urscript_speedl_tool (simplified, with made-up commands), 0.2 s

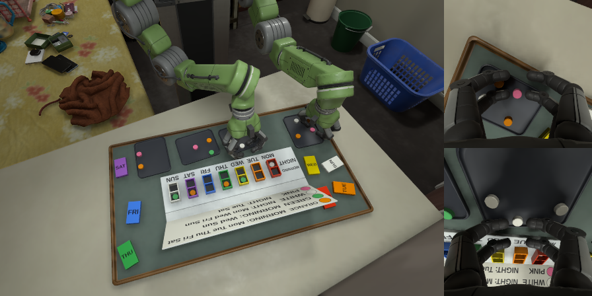R 76 651 355, 11 96 -25, 92 0 40, 25, tips 18 -21 131, 18 20 131, -18 20 130, -18 -20 130. L 324 652 450, 21 96 19, 66 0 -75, 24, tips 18 20 131, 18 -20 131, -18 -21 131, -18 20 130. Base. Camera 666, 0 87 49, 100 0 0

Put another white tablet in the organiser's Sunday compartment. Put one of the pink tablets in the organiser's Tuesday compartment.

right: speedl(in_tool([0.000, -0.002, 0.014, 0.00, 0.00, 0.00]), a=5)
right: rq_move(228)
right: set_thumb([0.000, 0.032, -0.005])
right: set_index([0.000, -0.033, -0.005])
right: set_middle([0.000, -0.025, 0.000])
right: set_ring([0.000, 0.026, 0.000])
left: speedl(in_tool([-0.008, 0.001, -0.003, 0.00, 0.00, 0.00]), a=5)
left: rq_move(225)
left: set_thumb([0.000, -0.027, -0.003])
left: set_index([0.000, 0.024, 0.000])
left: set_middle([0.000, 0.025, -0.001])
left: set_ring([0.000, -0.023, 0.000])
set_base([0.000, 0.000, 0.00])
